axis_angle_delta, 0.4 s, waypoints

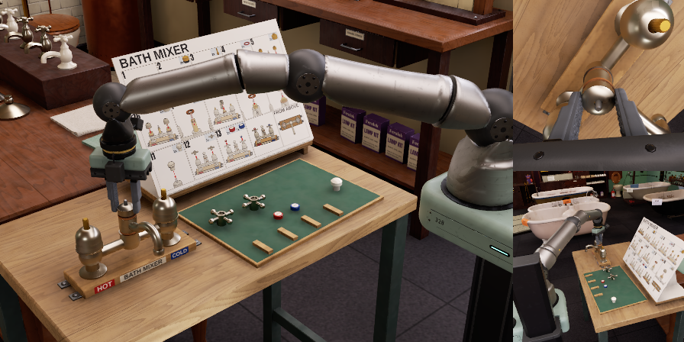R 623 -437 964, 0 0 -100, -66 75 0, 34. Base. Camera 1186 677 1680, -56 -69 -47, -77 64 -1

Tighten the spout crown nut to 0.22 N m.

position: 0.0 0.0 -0.1; rotation: -0.01 0.01 -1.00 52.2; gripper: 2.9
base: 0.0 0.0 0.0
